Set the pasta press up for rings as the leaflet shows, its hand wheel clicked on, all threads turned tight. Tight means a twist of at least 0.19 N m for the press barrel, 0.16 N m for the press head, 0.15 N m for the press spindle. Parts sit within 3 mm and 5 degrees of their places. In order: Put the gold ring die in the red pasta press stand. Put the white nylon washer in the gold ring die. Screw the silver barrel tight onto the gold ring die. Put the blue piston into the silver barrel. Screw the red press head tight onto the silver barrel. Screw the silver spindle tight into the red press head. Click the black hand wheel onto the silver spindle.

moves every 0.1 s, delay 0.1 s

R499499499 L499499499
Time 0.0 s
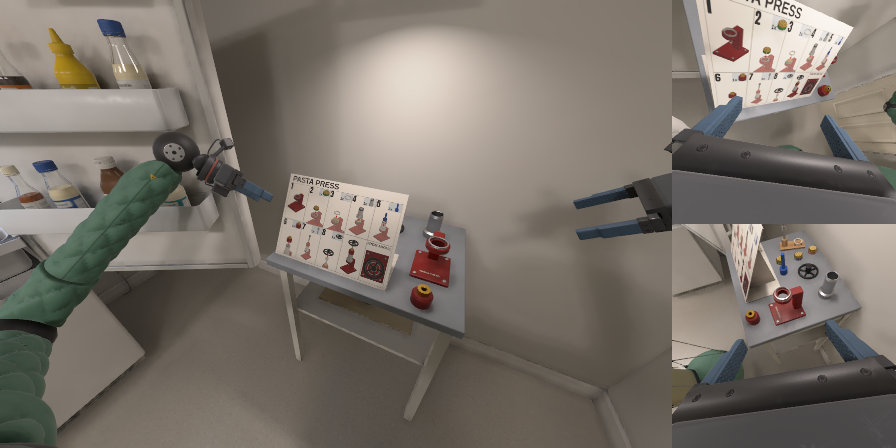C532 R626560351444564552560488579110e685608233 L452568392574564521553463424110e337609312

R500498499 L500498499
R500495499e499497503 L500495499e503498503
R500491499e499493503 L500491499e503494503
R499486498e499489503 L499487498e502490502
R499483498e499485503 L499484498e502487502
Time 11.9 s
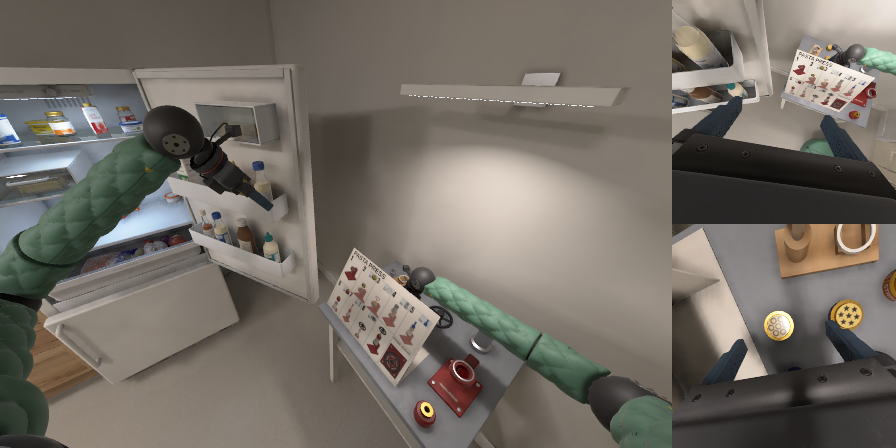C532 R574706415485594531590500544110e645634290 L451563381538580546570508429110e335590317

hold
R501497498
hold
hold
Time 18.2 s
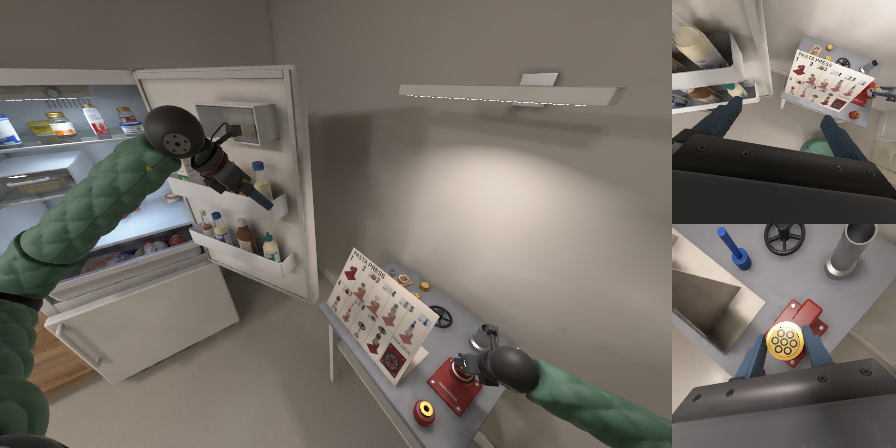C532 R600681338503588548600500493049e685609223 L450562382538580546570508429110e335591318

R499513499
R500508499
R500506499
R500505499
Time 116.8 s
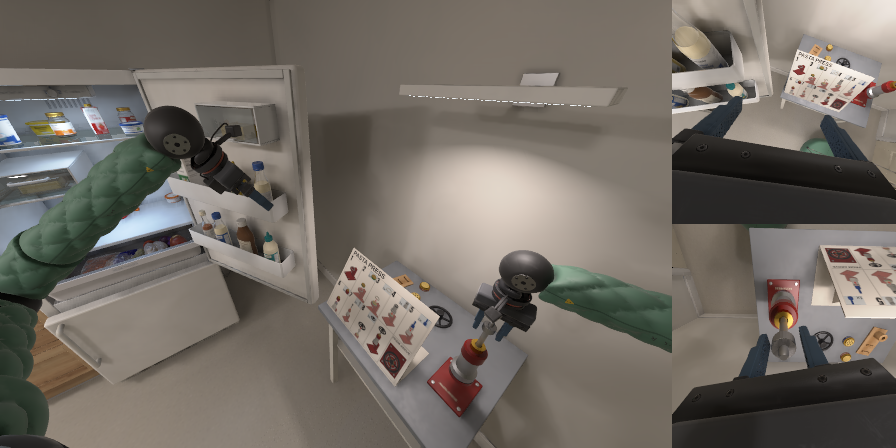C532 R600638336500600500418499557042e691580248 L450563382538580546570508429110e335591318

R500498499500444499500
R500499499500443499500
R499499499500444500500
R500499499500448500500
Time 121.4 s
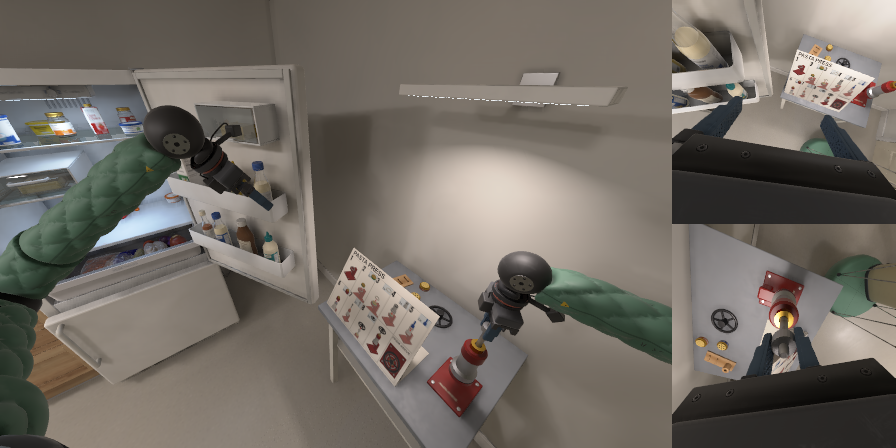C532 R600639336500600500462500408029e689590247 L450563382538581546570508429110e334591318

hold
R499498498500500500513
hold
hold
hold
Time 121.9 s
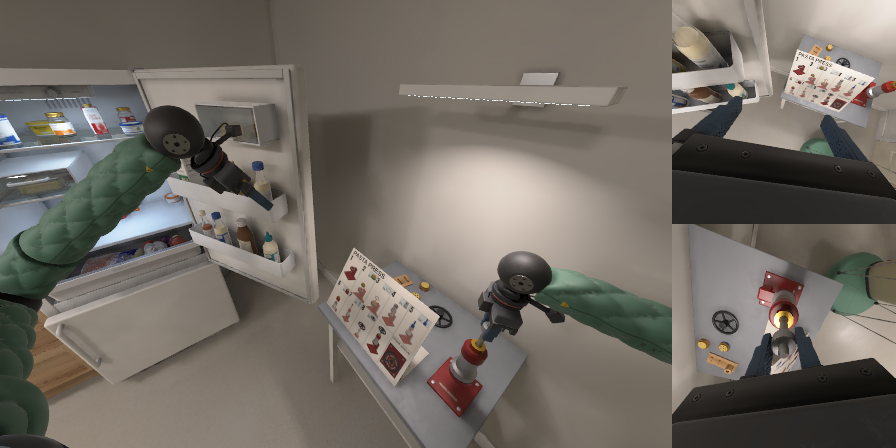C532 R599639336500600500461500408041e689590247 L450563382538581546570508429110e334591318

R500499499501487500500
R500499500501466500500
R501499499500449500500e500495505
R501499499500445500500
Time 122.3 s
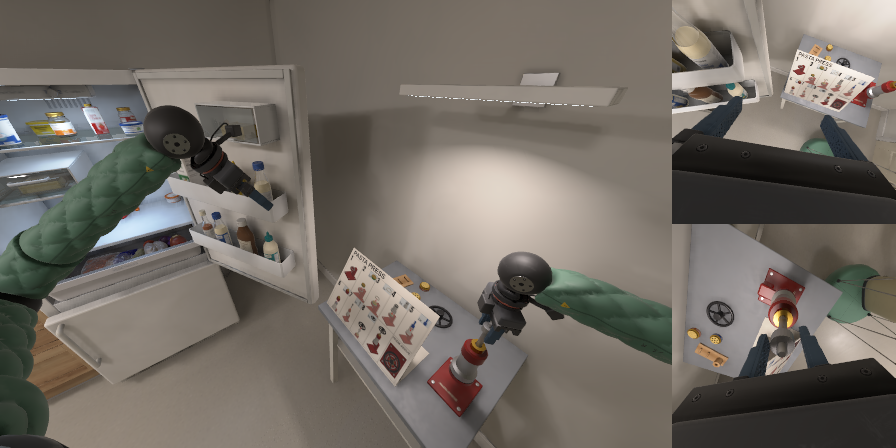C532 R599639336500600501482501402042e689590247 L450563382538580546570508429110e335591318

R500499499500444500500
R499499499500444500500
R500499498500443500500
R500499498500444500500e500496505
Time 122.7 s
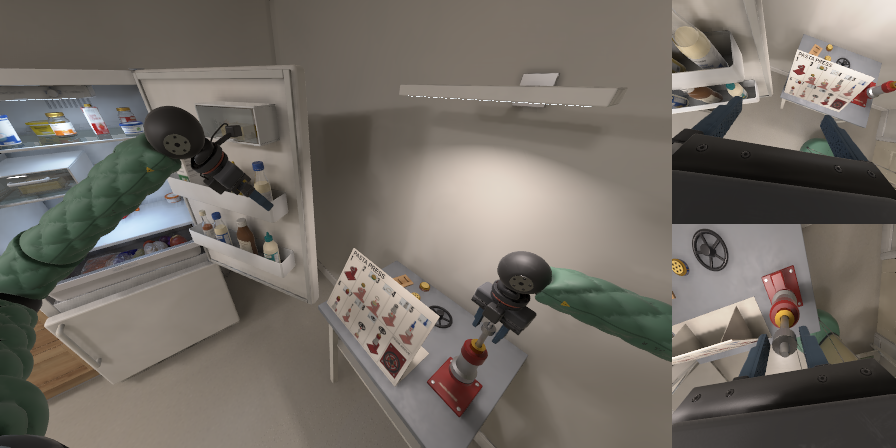C532 R599639336500600500559500419042e689587248 L450563382538581546570508429110e334591318

R500498499501444500500
R500498499501444500500
R500499498500444500500
R500499499500443500500e500495506
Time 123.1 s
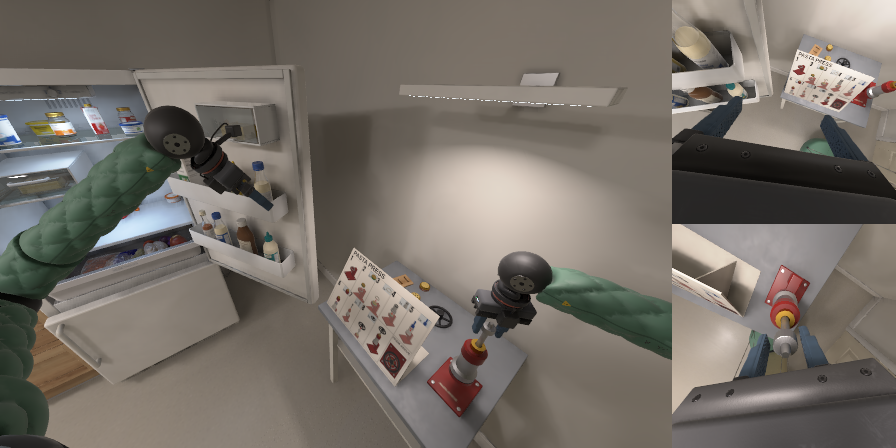C532 R599639336500600500599500487042e690585248 L450563382538580546570508429110e334591318

R500499499500444500500
R500498499501443500500
R500499499501444500500
R500499499501443500500
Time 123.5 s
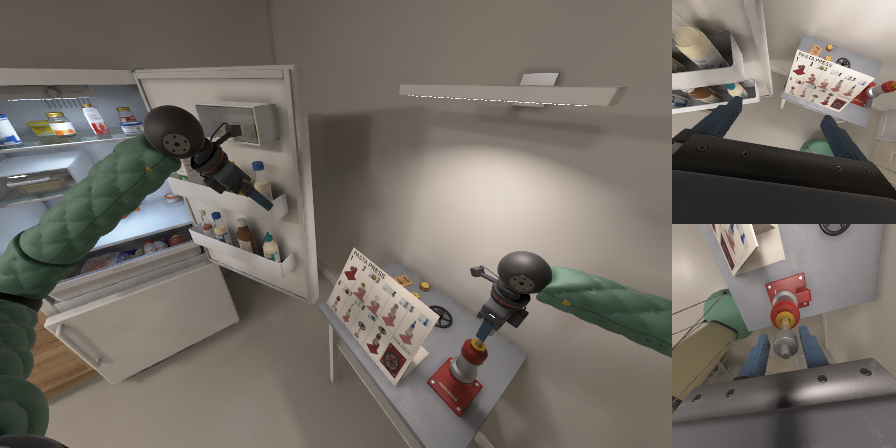C532 R599639336500600500578500563042e690583248 L450563382538581546570508429110e335591318

R500499499500443500500
R500498498500442500500e499496506
R500499499500443499500
R500499499501443499500
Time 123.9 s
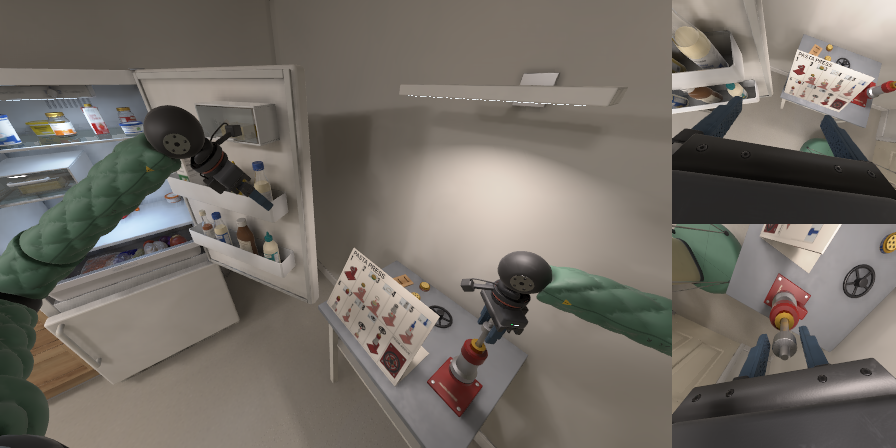C532 R599639336499600500507500600042e690582249 L450563382538580546570508429110e334591318

R500499499500444500500
R501499498500444500500
R500499498500444500500e500495505
R500499499500444500500
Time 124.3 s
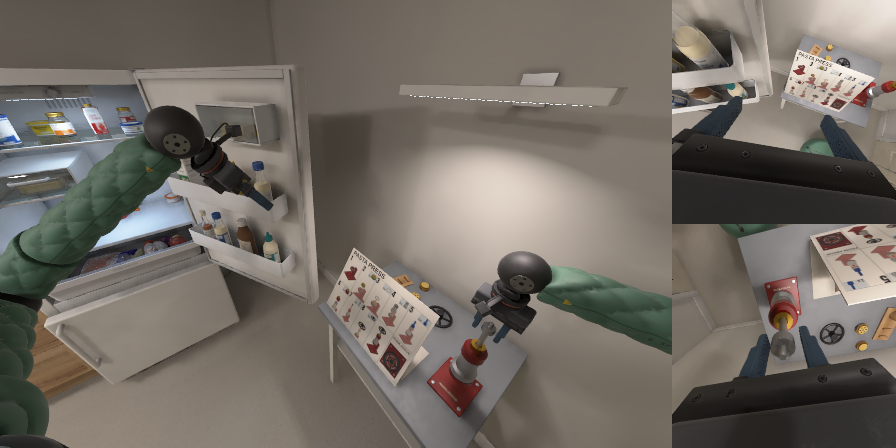C532 R599639336500600500431500573042e691580249 L450563382538580546570508429110e335591318

R500498499500443500500
R500499499500444500500
R500498499501443500500
R500498499501443500500
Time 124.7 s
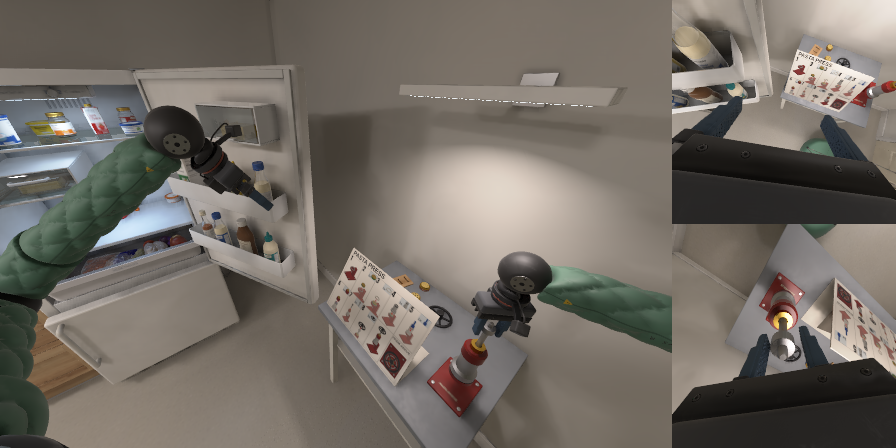C532 R599639336500600500400500501042e691578249 L450563382538580546570508429110e335591318

R500499498500456500500
R500499499500477499500e499498507
R500499499
R500498499500500500500
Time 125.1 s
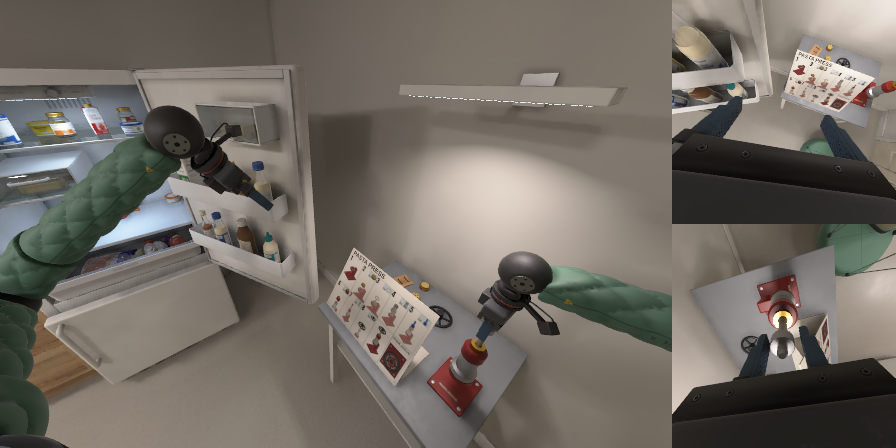C532 R599639336500600500418500443042e691577249 L450563382538580546570508429110e334591318

hold
hold
hold
R500499498500500500460
R500499499500500500460
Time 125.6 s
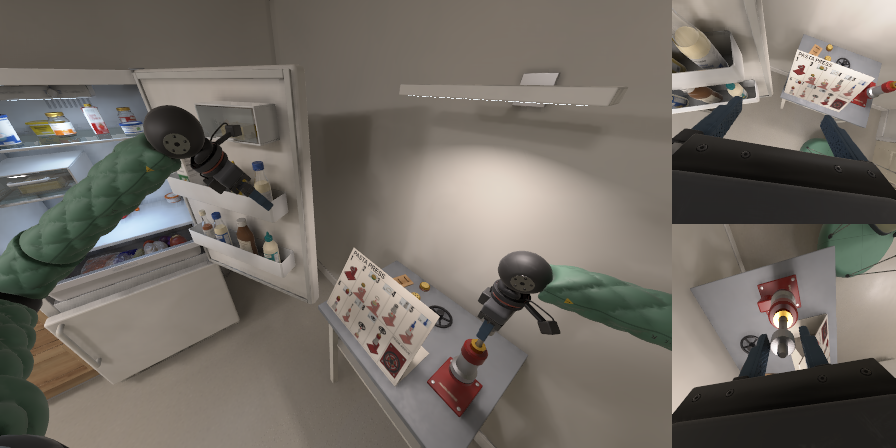C532 R600639336500600500418500443042e691577249 L450562382538580546570508429110e335591318

R500499499500500500460
R498499498500500500471
R498499498500504500500
R499499498500523500500
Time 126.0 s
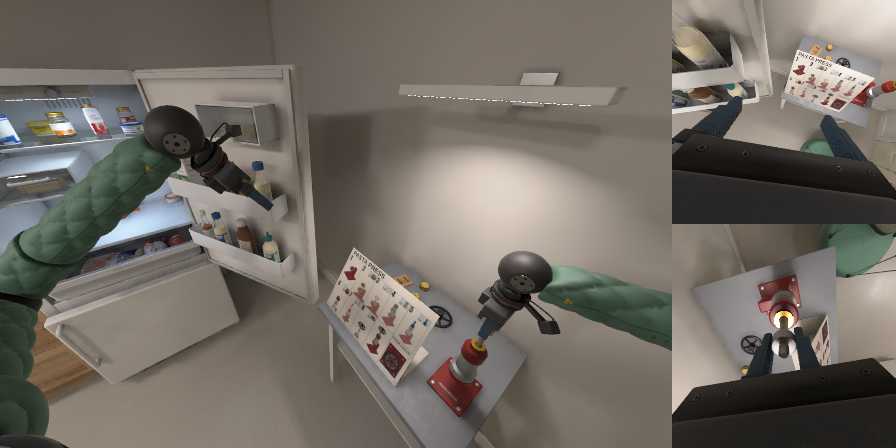C532 R600639336500600500417500444029e691577249 L450562382538581546570508429110e334591318

R499499498500543500500
R498499498500554500500
R498499498500557500500
R498499498500556501500e498505504
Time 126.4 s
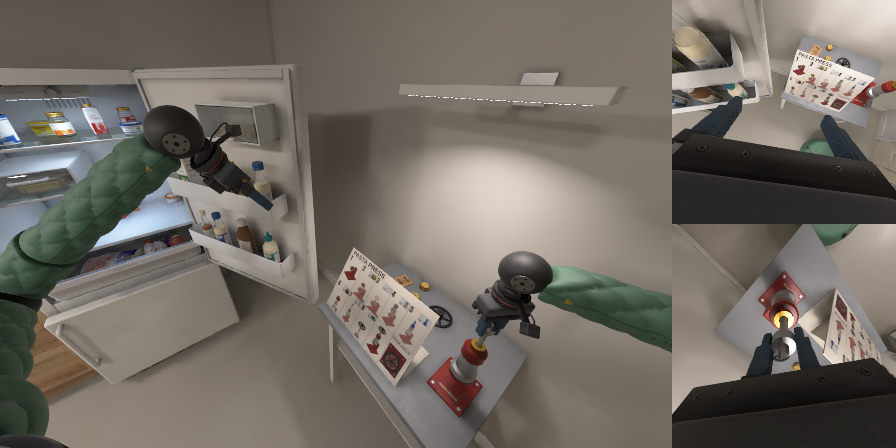C532 R600639336500600500400500501029e691578249 L450562382538581546570508429110e334590318

R498499498500557501500
R498499498500558501500
R498499498500557501500
R498499498500556501500e497505505
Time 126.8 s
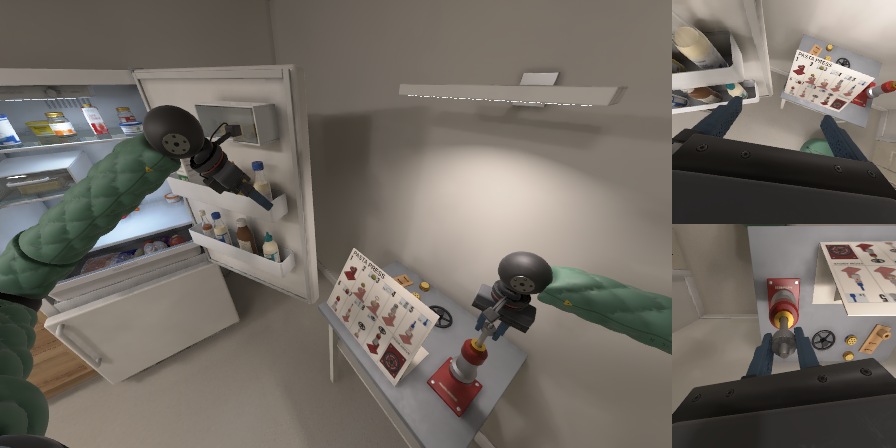C532 R600639336500600500432500573029e691580248 L450562382538581546570508429110e334590318

R498499498500557501500
R498499498500557501500
R498499499500557501500
R498499499500557501500e498506504
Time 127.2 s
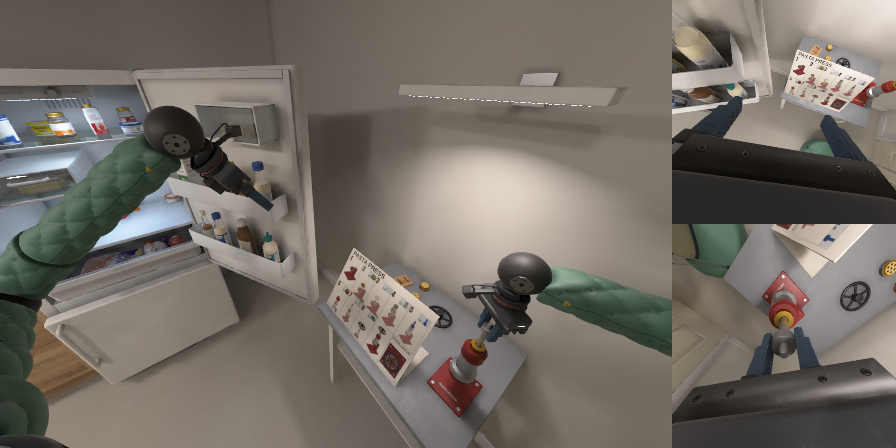C532 R600639336501600500516500599029e690582248 L450563382538581546570508429110e334591318

R498499499500558501500
R498499499500557501500
R498499499500558501500e498505504
R498499499501558501500
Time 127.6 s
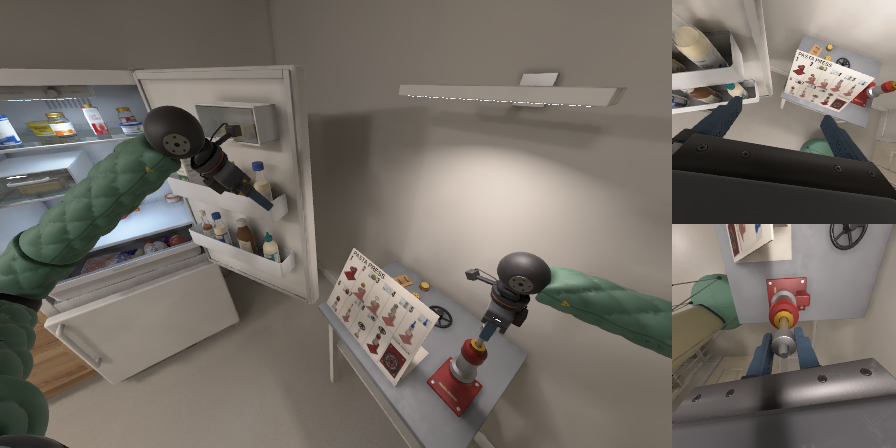C532 R600640336501600500583500556029e690584248 L450563382538581546570508429110e334591318

R498499499501558501500
R498499499501558501500
R498499499501557501500
R498499499501558501500e498506503
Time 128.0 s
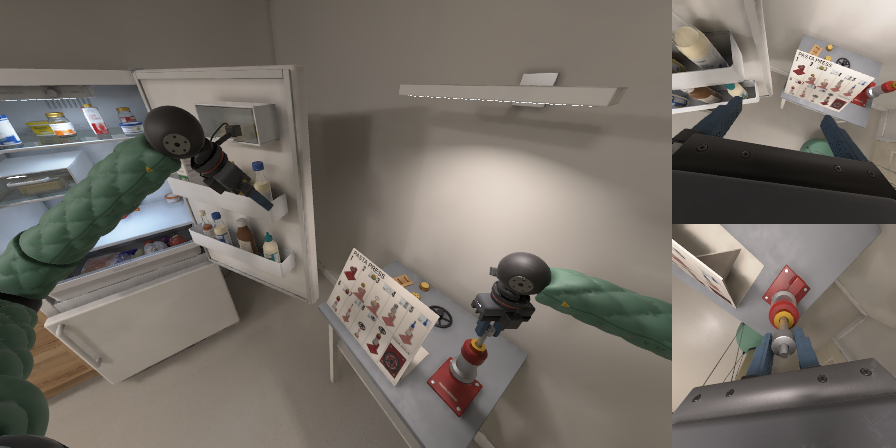C532 R600640336500600500599500487029e690585248 L450563382538581546570508429110e334591318

R498499499501558501500
R498499499501557501500
R498499499501556501500
R498499499501557501500e497506503
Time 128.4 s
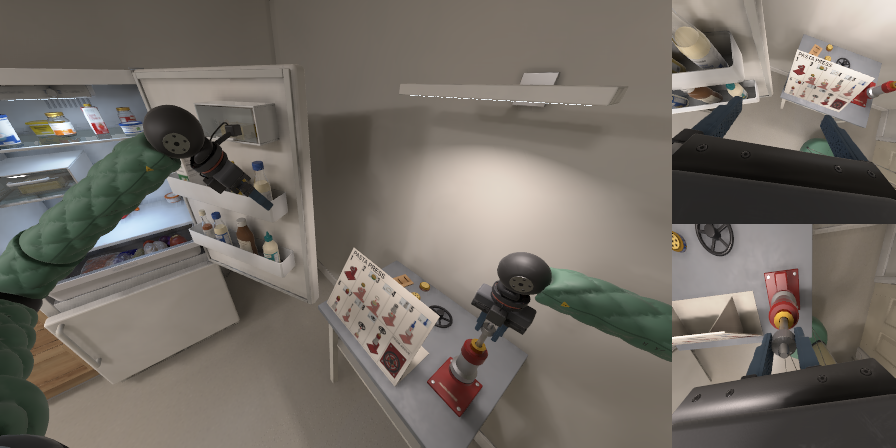C532 R600640336500600500558500419029e689587247 L450562382538581546570508429110e334590318

R498499499501556501500
R498499499501556500500
R499499499500553500500
R499499499501535501500
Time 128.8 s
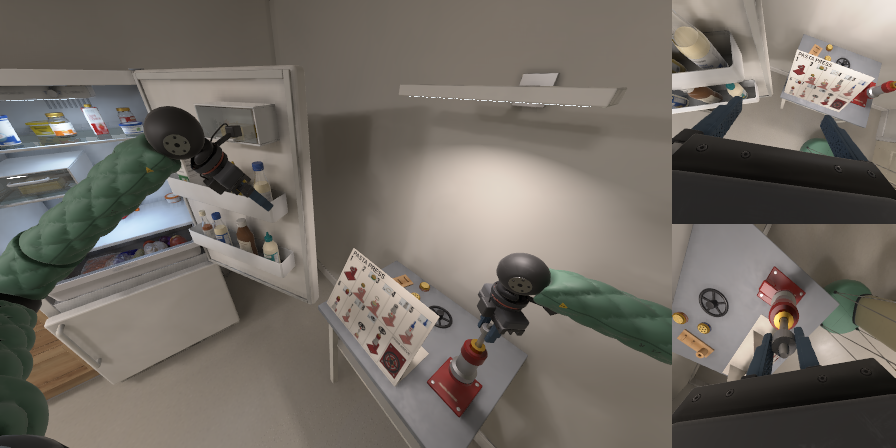C532 R599640336500600500482500402029e689590247 L450563382538581546570508429110e334591317

R499499499501514500500
hold
hold
R498499499500500500513
hold
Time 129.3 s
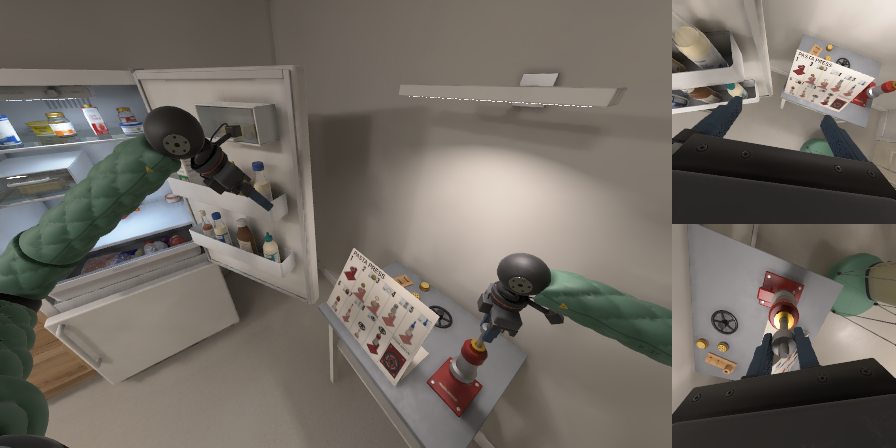C532 R600640336500600500462500408029e689591247 L450563382538581546570508429110e334591318

hold
hold
R500499499501496500500
R501499499501478500500
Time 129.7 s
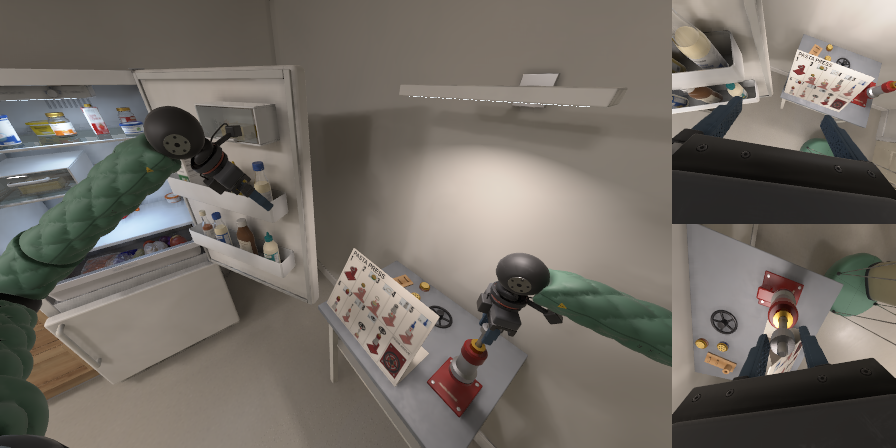C532 R599640336500600500462500408042e689591247 L450563382538580546570508429110e334591318

R501499498500457500500e501495504
R501499498500446500500
R500498499500444500500
R499498499500444500500
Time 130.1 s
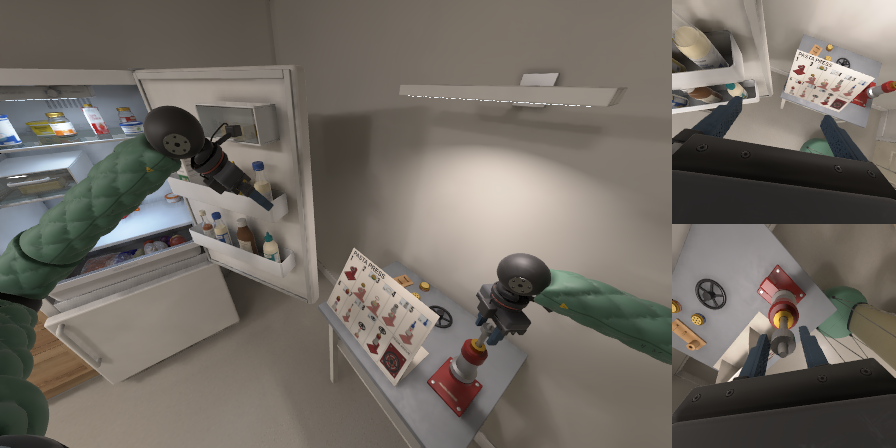C532 R600640336500600500512500401042e689589247 L450563382538580546570508429110e334591318

R500499499500443500500
R500499499501443500500e500495505
R500499499501444500500
R500498499500444500500
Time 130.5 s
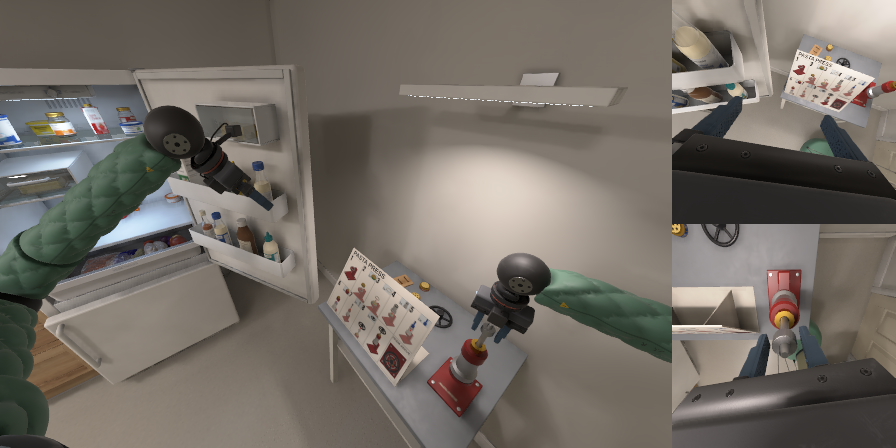C532 R599640336500600500586500450042e690586248 L450562382538580546570508429110e335591318

R500499498500444500500
R500499498500443500500
R500499499501444500500e500494505
R500498499501443500500
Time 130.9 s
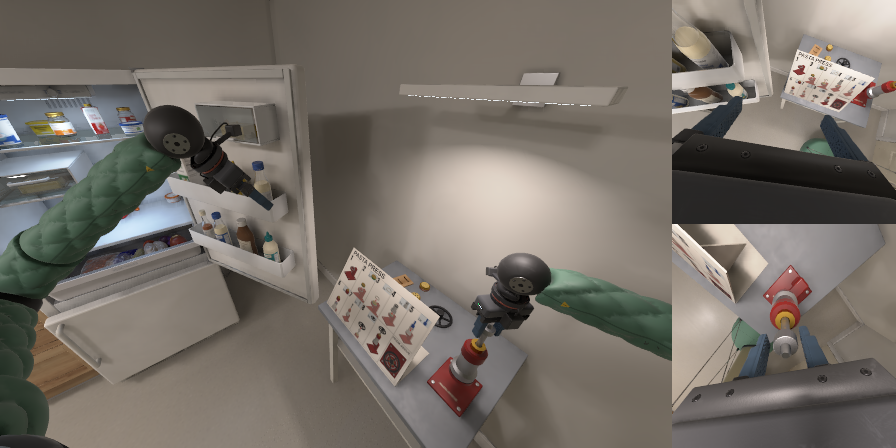C532 R599640336500600500598500518042e690585248 L450562382538580546570508429110e335591318

R500498499500444500500
R500499499500444500500
R500499499500443500500
R500499499501443500500
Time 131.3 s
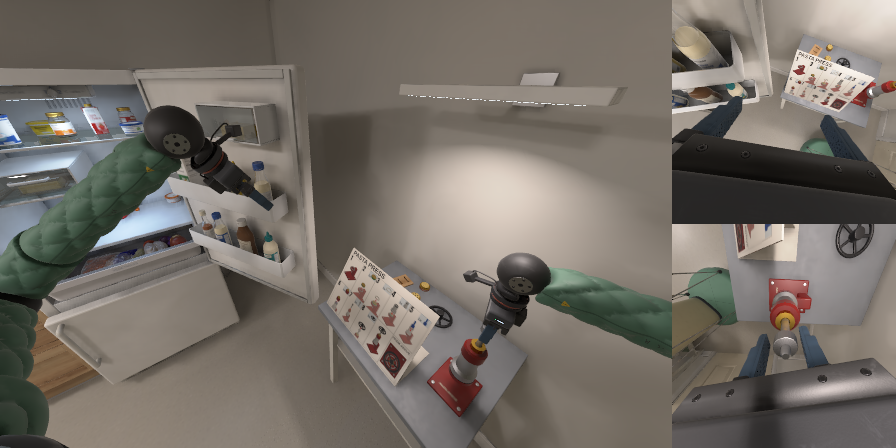C532 R599640336500600500555500584042e690583248 L450563382538580546570508429110e335591318

R500499498501444500500e499496505
R500499498500443500500
R500498499500443499500
R500499499500443500500
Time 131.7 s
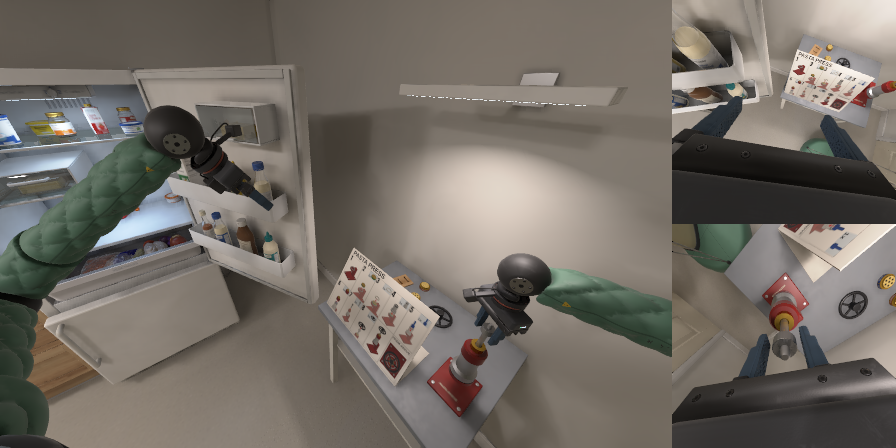C532 R599640336500600500476500597042e691581249 L450563382538580546570508429110e334591318

R500499499500444500500
R500499499500444500500e500496505
R500498499501444500500
R501498499501444500500
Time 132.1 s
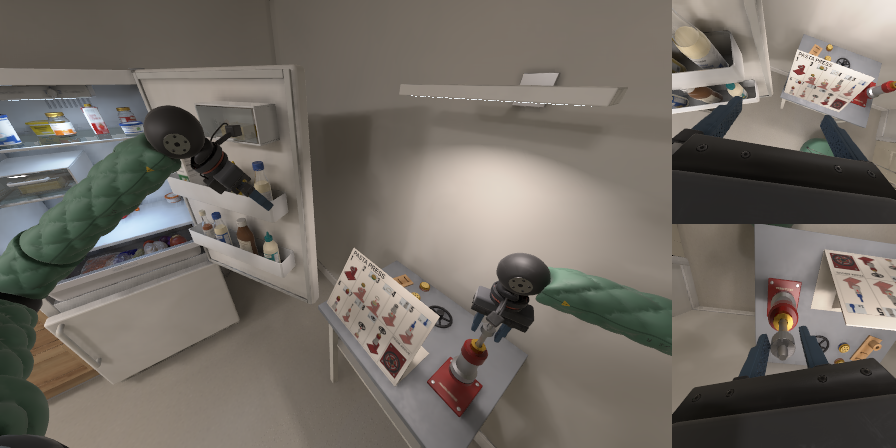C532 R599640336500600500413500549042e691580249 L450563382538581546570508429110e335591318

R500499498500444500500
R500499499500444499500
R500499499500447499500e499498507
R500499499500466500500
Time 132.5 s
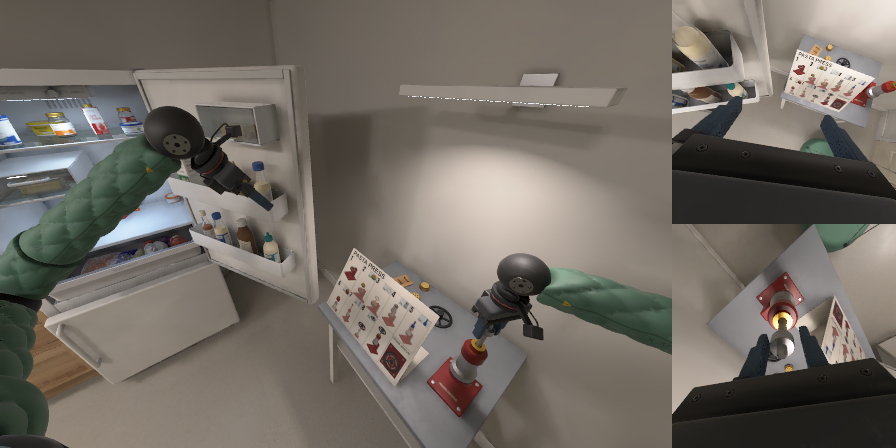C532 R599640336500600500404500470042e691579249 L450563382538580546570508429110e334591318

hold
R500499499500498500500
hold
hold
R500498498500500500460
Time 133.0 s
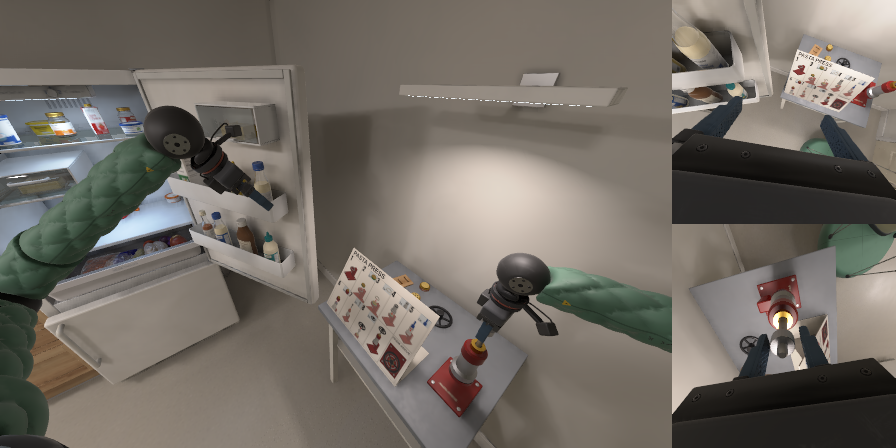C532 R599640336500600500418500443042e691578250 L450563382538580546570508429110e334591318

R500498498500500500460
R500499499501500500460
R498499498500500500471
R499499498500504500500
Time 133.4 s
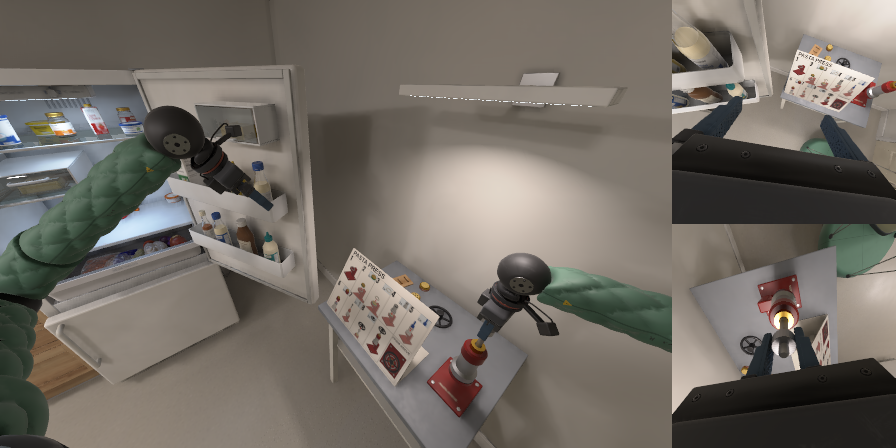C532 R600640336500600500418500443029e691577249 L450563382538581546570508429110e334591318

R499499498500523500500
R499499498500544500500
R499499498500554500500e498504505
R498499498500557500500
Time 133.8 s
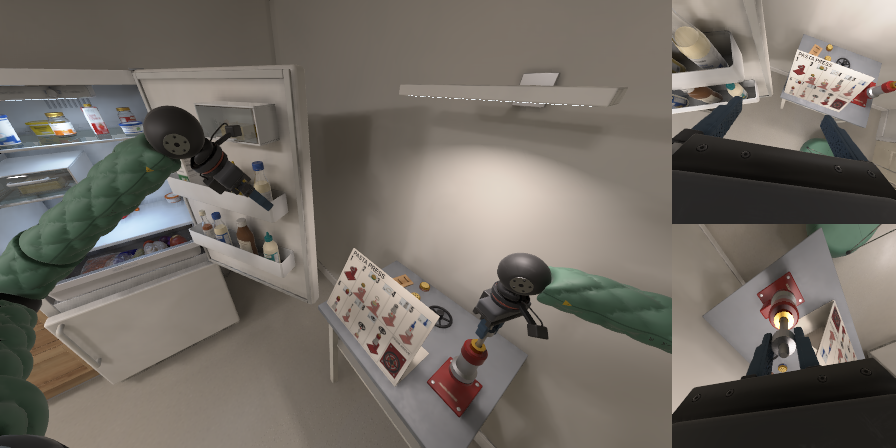C532 R600640336500600500402500481029e691578249 L450563382538581546570508429110e334591317

R498499498500557500500
R498500498500557501500
R498500498500558501500
R498499498500557501500e498505504
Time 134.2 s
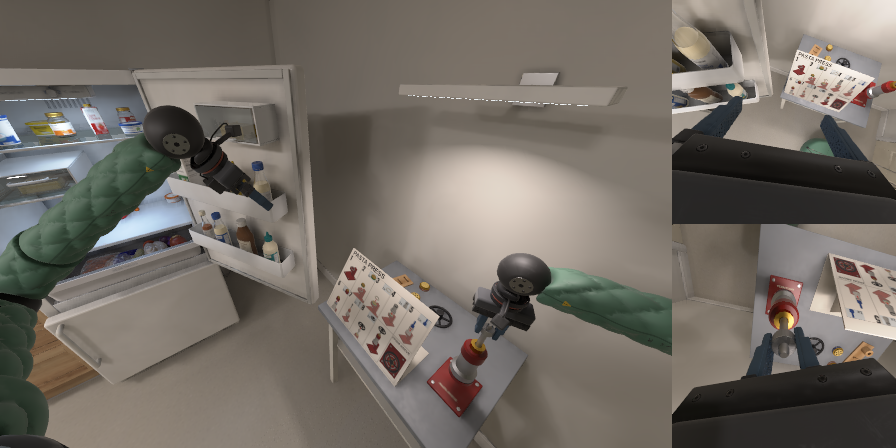C532 R600640336500600500425500566029e690580249 L450563382538581546570508429110e334590318

R498499498500557501500
R498499498500557501500
R498499498500558501500
R498499498500558501500e498506503
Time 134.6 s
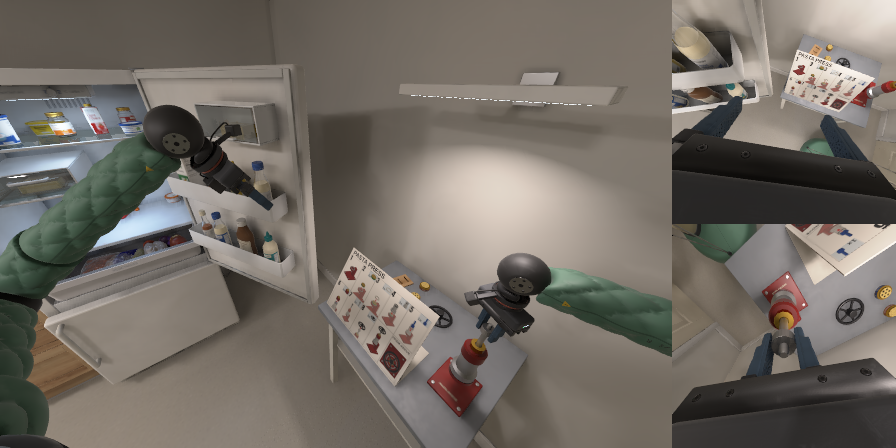C532 R600640336500600500487500599029e690581248 L450562382538581546570508429110e334590318

R497499499500557501500
R497500499500556501500
R498500499500558501500e498506504
R498500499500558501500
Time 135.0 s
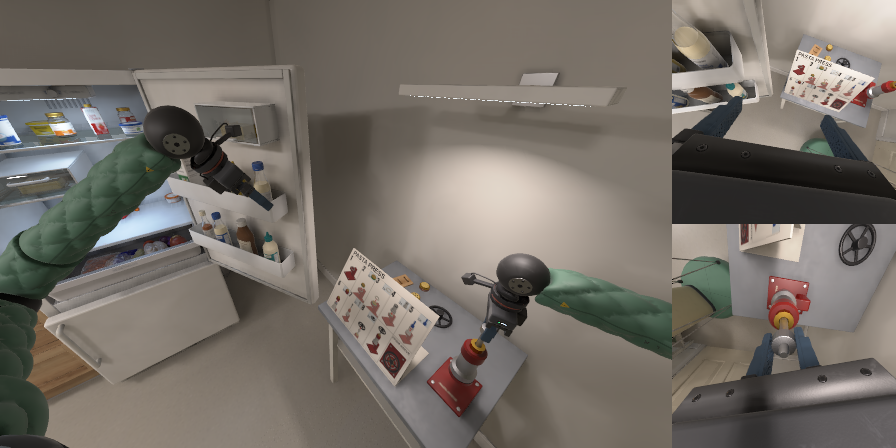C532 R600641336501600500562500578029e690583248 L450563382538580546570508429110e334591318

R498499499500558501500
R498499499501557501500
R498499499501557501500
R498499499501557501500e497505504
